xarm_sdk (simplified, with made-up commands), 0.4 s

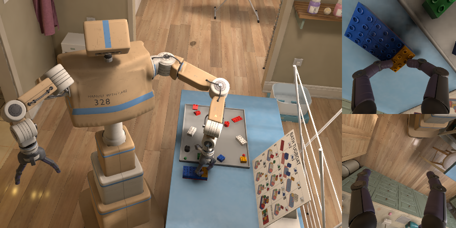R 406 -395 366, 0 0 -100, 0 100 0, 126, tips 0 -74 146, 0 74 147. L 387 365 29, 2 0 -100, -29 96 -1, 27, tips 0 23 128, 0 -20 128. Base. Camera 1354 -312 1431, -68 33 -66, 40 92 5
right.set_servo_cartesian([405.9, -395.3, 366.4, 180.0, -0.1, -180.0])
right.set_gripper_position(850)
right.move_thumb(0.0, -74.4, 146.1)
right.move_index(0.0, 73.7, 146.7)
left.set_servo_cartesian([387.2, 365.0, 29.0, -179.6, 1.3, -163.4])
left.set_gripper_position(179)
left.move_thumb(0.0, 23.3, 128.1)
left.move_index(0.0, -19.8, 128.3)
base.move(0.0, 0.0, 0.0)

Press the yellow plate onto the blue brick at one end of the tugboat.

right.set_servo_cartesian([406.5, -393.6, 367.5, 180.0, 0.0, -180.0])
right.move_index(0.0, 73.6, 146.8)
left.set_servo_cartesian([386.6, 366.4, 36.9, -179.6, 1.0, -163.2])
left.set_gripper_position(198)
left.move_thumb(0.0, 25.3, 128.1)
left.move_index(0.0, -20.8, 128.3)
